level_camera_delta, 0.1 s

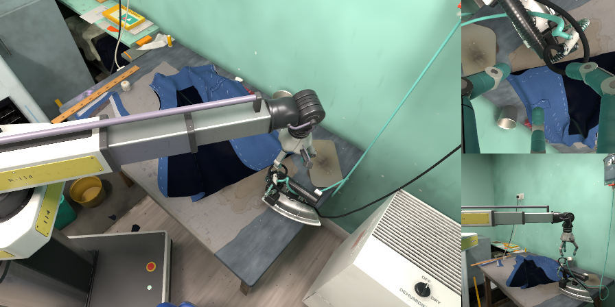R 191 774 521, 1 99 11, -97 -2 26, 76, tips 0 -46 147, 40 23 147, -39 23 147. Camera 1840, 1 83 56, 100 -1 0

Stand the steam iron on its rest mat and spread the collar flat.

R537500483500492498501t500500500i500501500m499500500
